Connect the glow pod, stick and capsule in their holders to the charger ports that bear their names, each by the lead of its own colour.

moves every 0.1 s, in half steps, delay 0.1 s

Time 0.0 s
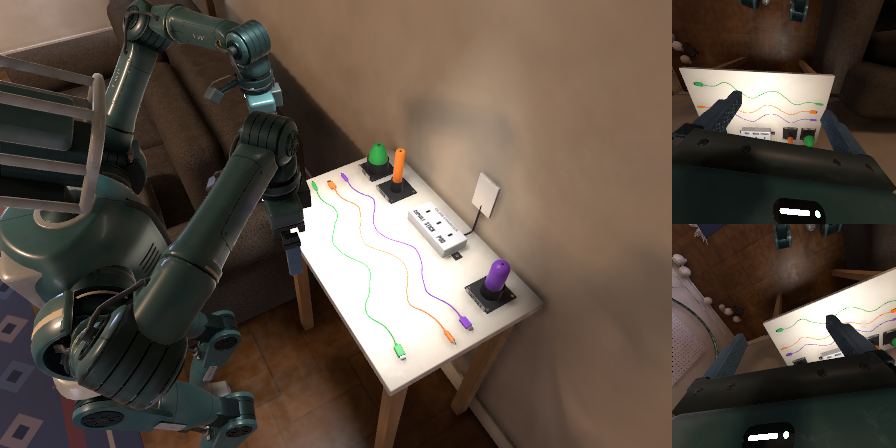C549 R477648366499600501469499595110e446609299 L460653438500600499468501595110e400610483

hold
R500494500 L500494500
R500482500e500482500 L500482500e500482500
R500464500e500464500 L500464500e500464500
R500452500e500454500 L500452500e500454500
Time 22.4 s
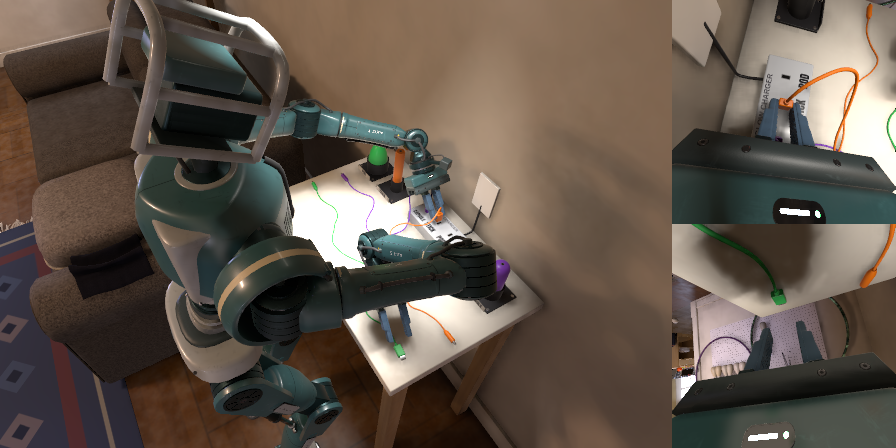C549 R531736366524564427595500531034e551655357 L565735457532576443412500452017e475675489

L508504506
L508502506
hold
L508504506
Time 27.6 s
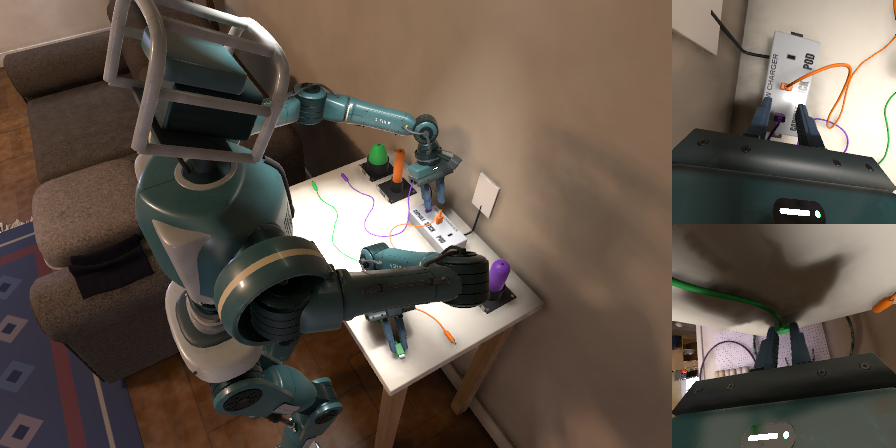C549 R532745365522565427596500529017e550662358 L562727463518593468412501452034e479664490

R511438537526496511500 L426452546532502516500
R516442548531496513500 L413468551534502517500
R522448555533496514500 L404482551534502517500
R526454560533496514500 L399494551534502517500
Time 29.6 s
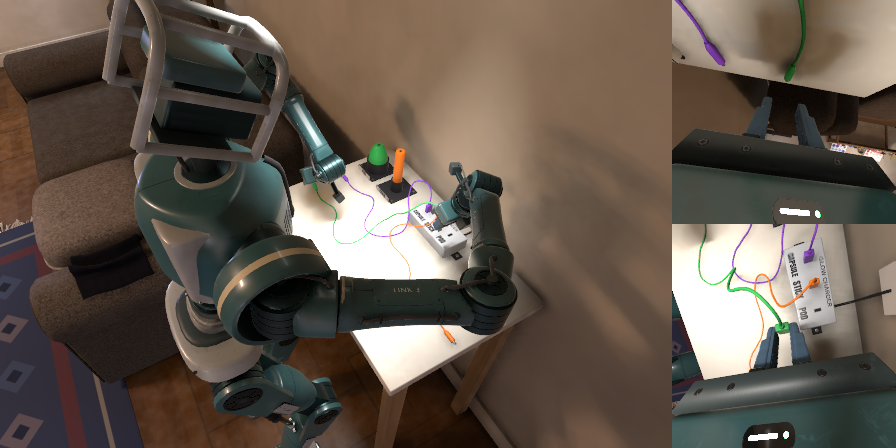C549 R562717434478590537589503545017e554654342 L478736504472569567408500461034e452652511

R515562523532498511500
R508556511528498511500
R503544504522498511500
R500526500
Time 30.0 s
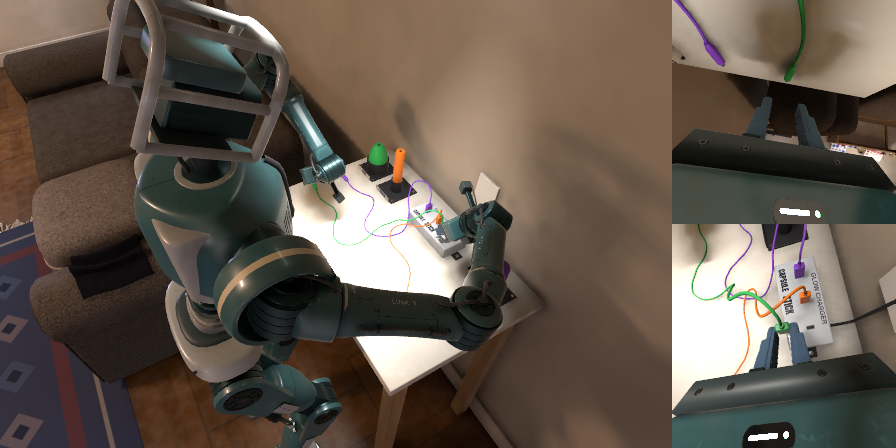C549 R565729438470578555588500547017e551668342 L478736504472570566408500461034e452652511

R500510500504500502500
hold
hold
R512500508
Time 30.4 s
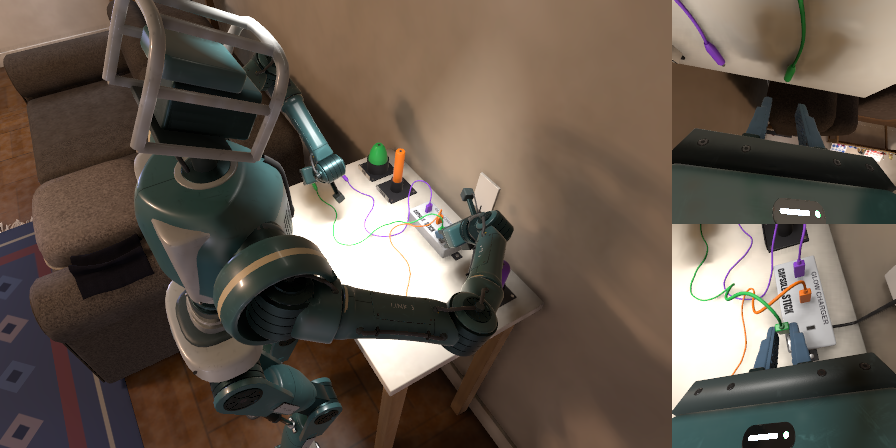C549 R565731438469576557588500547017e550672342 L478736504472570566408500461034e452652511

R524502514
R531506520
R531510520
R523514516
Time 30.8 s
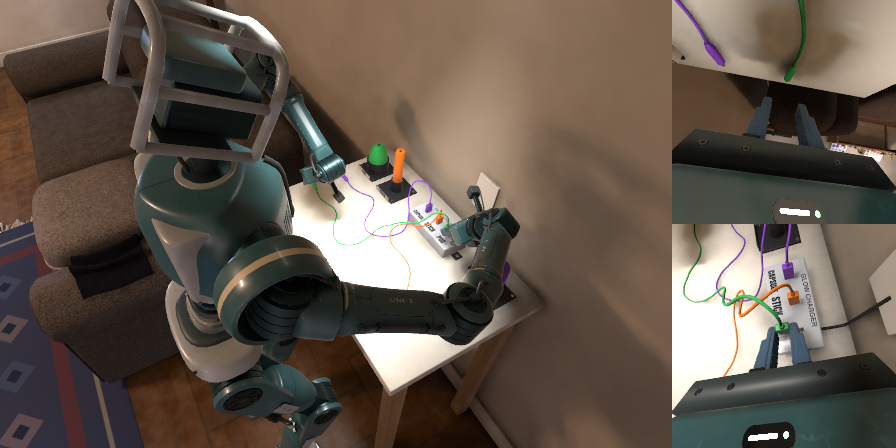C549 R570732441469576557588501548017e549672347 L478736504472570566408500461034e452652511

R515518510
R509518504
R505514503
R505508503
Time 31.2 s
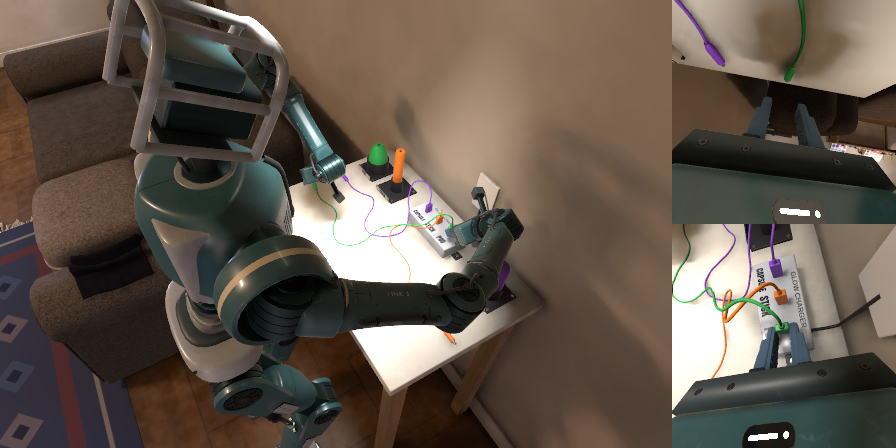C549 R573735443469576557588500547017e548674353 L478736504472570566408500461034e452652511

R507506504
R510506503
R509504504
R509504504
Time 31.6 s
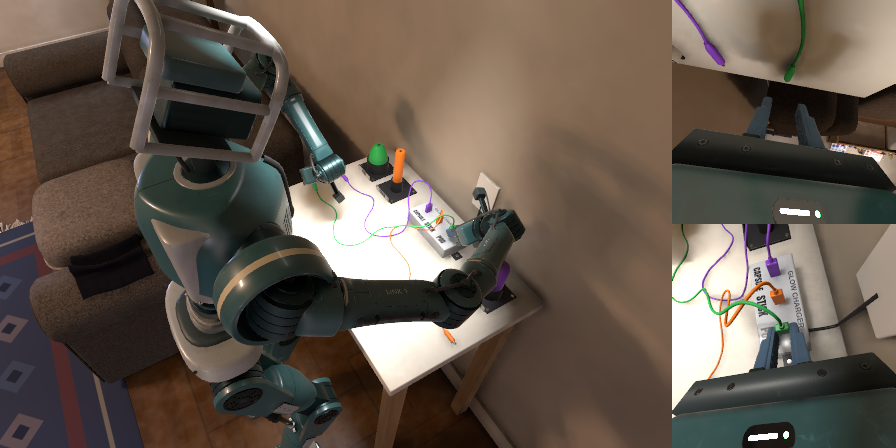C549 R574736443468576557588501548017e547674355 L478736504472570566408500461034e452652511

hold
hold
R503508499
R498512495
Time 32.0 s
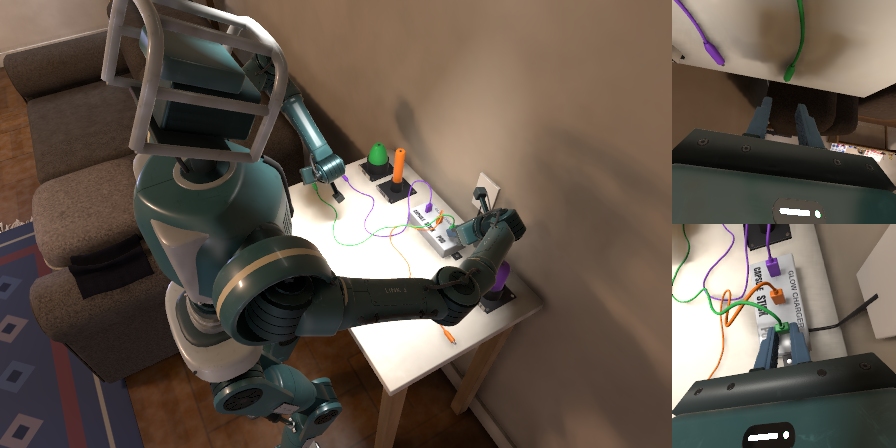C549 R574736443467576557588502548017e547674357 L477736504472570566408500461034e452652511

R498518495 L502500501
R500522496
R499526497
R499528497
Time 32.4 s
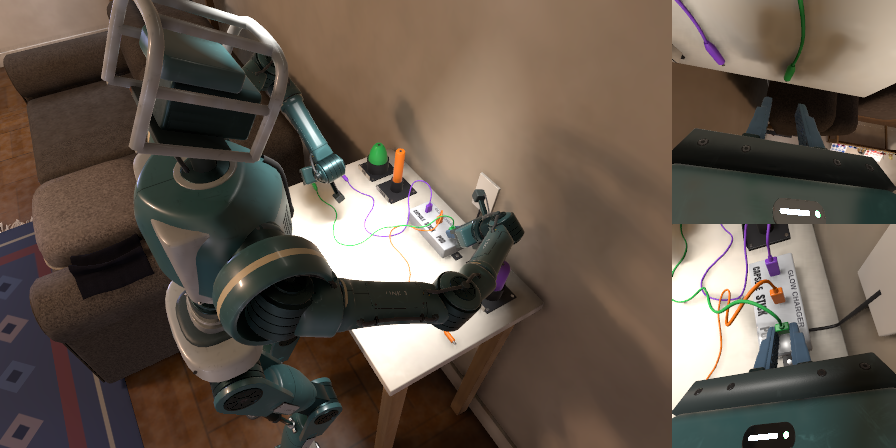C549 R574737443469575559588500547017e547675355 L477736504472570566408500461034e452652511

R499524497496500498500
R499516497
R501506498
R500496500
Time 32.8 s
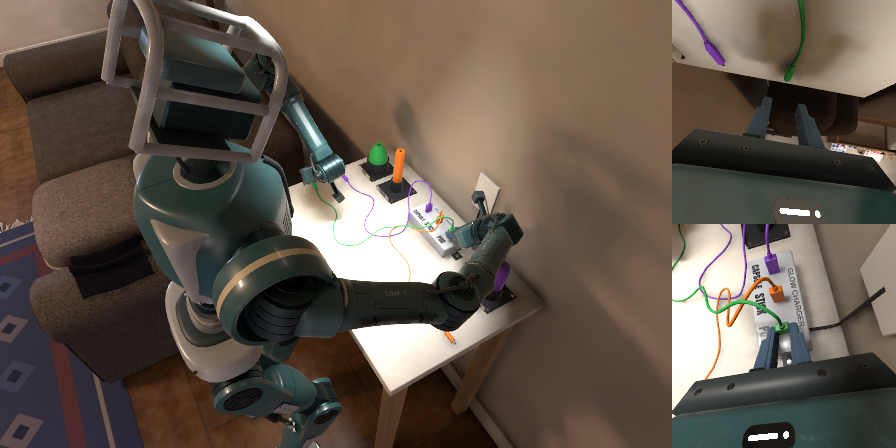C549 R574738443469575558588500547017e547676355 L478736504472570566408500461034e452652511

R500494500
hold
hold
R500500500
hold
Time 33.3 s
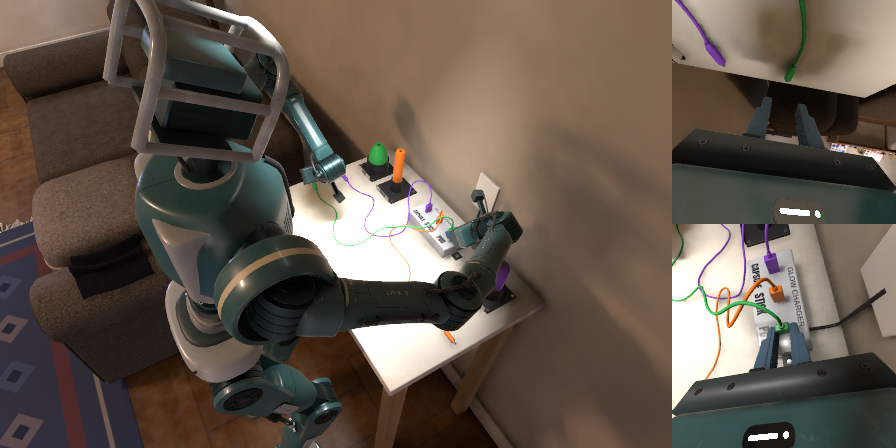C549 R574738443469576557588500547017e547675355 L478736504472570566408500461034e452652511

hold
hold
R500500500500500500517 L499518502
L496534503
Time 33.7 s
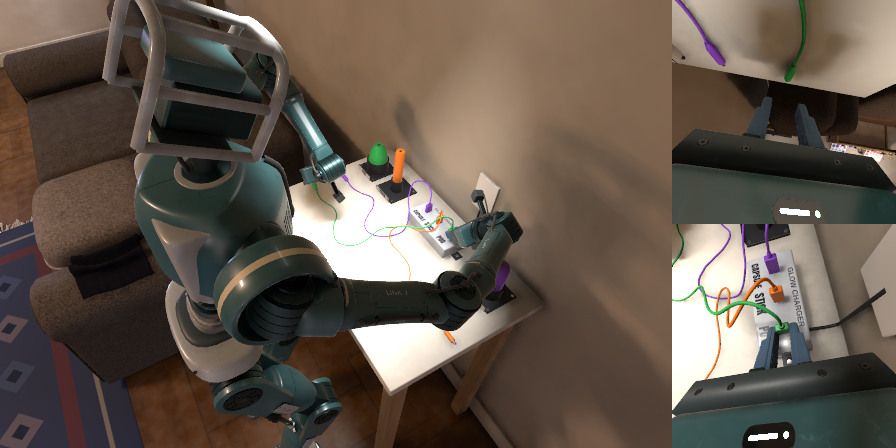C549 R574738443469576557588500547017e547675355 L478737504472570566408500461034e452652511

L496542503501502503500
R501498498498500499500 L499540502
R504486491486500493500 L500536500500502500500
R509472482474500485500 L500530500
